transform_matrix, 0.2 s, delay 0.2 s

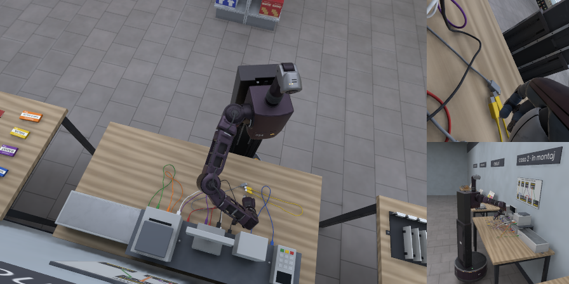R 394 -84 874, 0 27 -96, -100 1 0, 19, tips 14 17 90, 14 62 91, 5 36 62, -8 34 55, -18 33 50. Base. Camera 631 -369 2210, -42 10 -90, 11 99 6
matrix: -0.015 -1.000 0.002 0.394 -0.964 0.015 0.265 -0.084 -0.265 0.002 -0.964 0.874; gripper: 0.019; thumb: 0.014 0.017 0.090; index: 0.014 0.062 0.091; middle: 0.005 0.036 0.062; ring: -0.008 0.034 0.055; little: -0.018 0.033 0.050
base: 0.000 0.000 0.000

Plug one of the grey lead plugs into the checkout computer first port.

matrix: 0.025 -1.000 -0.001 0.396 -0.967 -0.025 0.253 -0.068 -0.253 -0.005 -0.967 0.821; gripper: 0.020; index: 0.014 0.062 0.092; middle: 0.006 0.037 0.062
